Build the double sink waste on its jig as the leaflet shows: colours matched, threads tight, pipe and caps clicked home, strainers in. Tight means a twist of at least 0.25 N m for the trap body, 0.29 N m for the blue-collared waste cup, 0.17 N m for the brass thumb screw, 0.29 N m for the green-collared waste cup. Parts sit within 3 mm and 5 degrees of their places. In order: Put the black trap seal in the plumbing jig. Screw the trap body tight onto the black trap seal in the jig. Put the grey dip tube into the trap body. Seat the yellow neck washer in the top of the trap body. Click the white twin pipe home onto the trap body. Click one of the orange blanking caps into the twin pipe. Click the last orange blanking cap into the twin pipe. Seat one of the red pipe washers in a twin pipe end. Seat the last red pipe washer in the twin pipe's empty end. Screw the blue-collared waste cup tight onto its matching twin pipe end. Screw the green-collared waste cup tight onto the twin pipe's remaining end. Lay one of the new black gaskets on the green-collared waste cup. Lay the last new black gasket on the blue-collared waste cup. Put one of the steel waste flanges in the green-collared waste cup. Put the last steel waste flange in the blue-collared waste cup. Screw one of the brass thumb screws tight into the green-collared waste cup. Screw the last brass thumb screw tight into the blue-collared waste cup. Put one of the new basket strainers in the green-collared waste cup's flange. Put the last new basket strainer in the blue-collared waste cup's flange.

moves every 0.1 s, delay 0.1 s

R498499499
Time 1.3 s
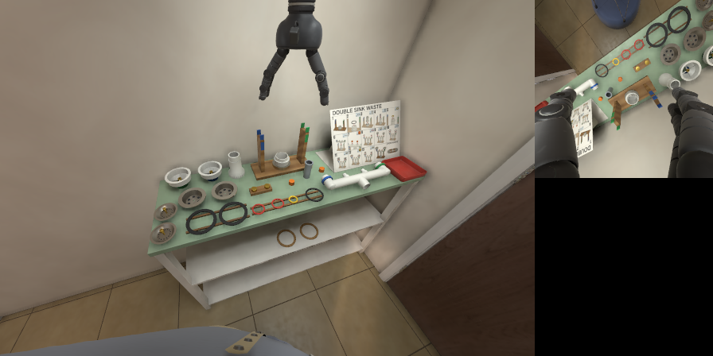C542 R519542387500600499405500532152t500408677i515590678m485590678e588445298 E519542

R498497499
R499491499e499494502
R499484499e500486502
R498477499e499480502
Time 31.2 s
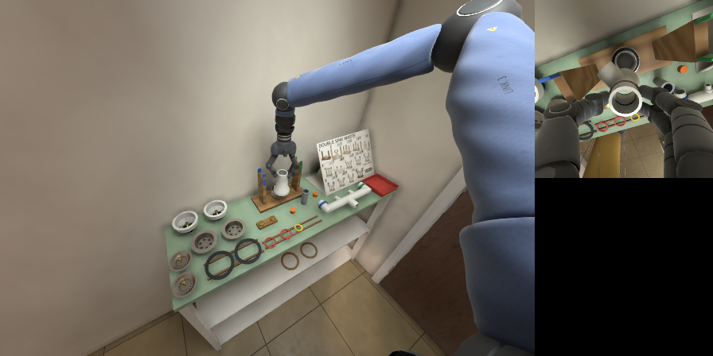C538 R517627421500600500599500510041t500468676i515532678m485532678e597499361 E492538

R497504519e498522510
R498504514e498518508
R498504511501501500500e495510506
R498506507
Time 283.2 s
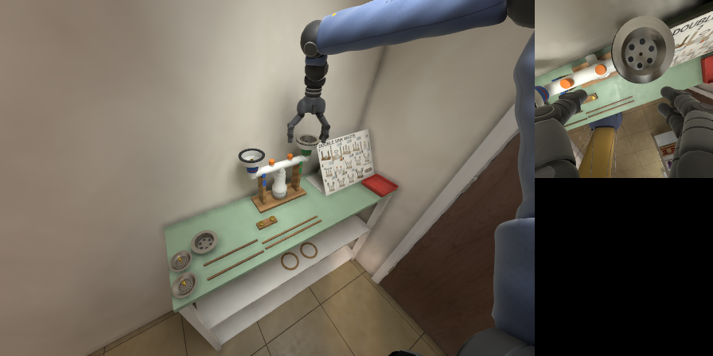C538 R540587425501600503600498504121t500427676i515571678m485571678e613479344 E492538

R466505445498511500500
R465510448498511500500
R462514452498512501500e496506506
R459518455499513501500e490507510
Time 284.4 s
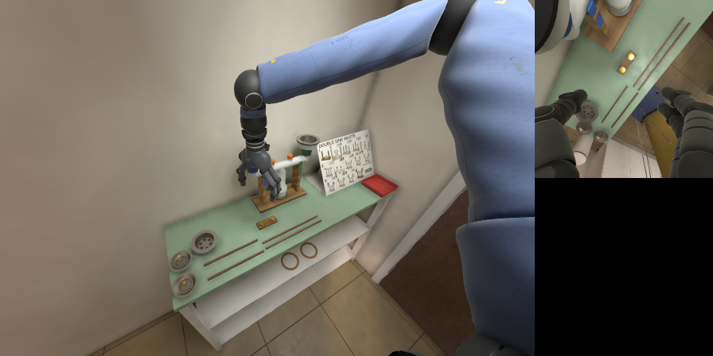C538 R486617375502600500582498443121t500427676i515571678m485571678e585492362 E492538

R449539481500516501500e454531523
R448539482500515501500e452533521
R448538483500515501500e451534518
R448538484500514501500e449532514
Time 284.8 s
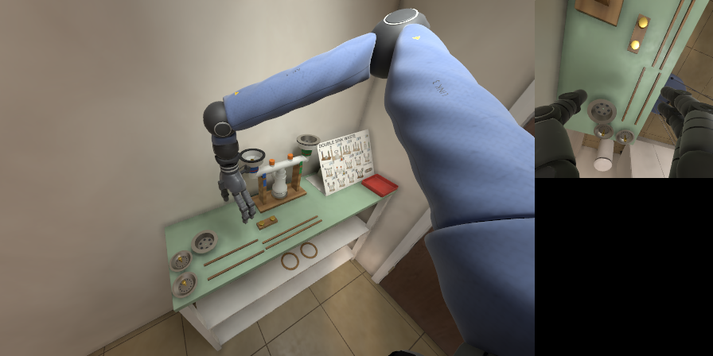C538 R464634367501600499566498425121t500427676i515571678m485571678e563505370 E492538

R448539484500513501500
R449538484501512501500
R452535484501510501500
R457530486500508501500
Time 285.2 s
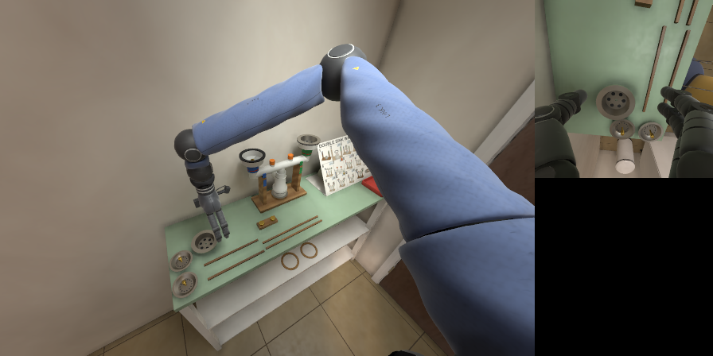C538 R443651361501600499552498414121t500427676i515571678m485571678e540519374 E492538

R467522489500505501500
R477514493e478513499
R489506496
R496501498
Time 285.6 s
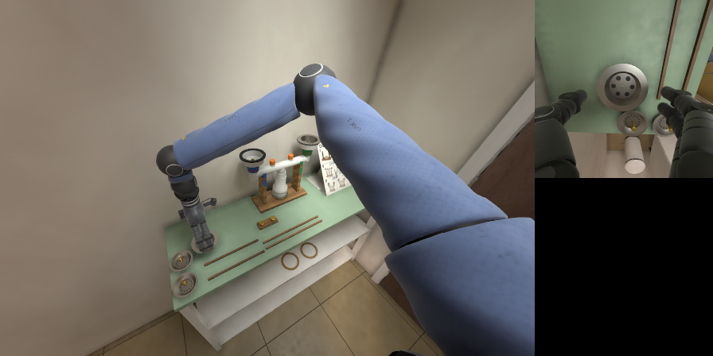C538 R433658357501600498548498412121t500427676i515571678m485571678e529525373 E492538

hold
hold
R500500499
hold
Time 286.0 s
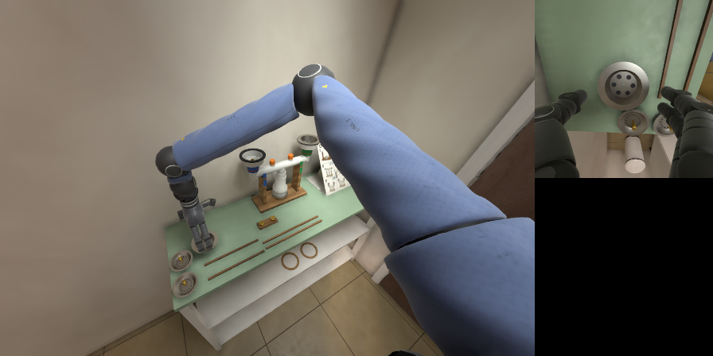C538 R433658358500600499548499412121t500427676i515571678m485571678e529526374 E492538

hold
hold
R500509499
R500518500
R500523500
